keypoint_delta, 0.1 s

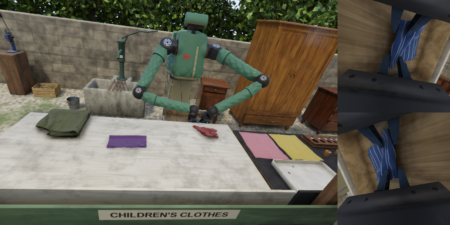R 339 851 1398, 19 87 46, 8 46 -89, 22. L 416 851 1403, -27 87 42, -8 -46 89, 22. Base. Camera 1565, 6 48 87, 99 -12 0

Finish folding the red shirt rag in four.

R499495498501500498501500498 L501495497 B500500500
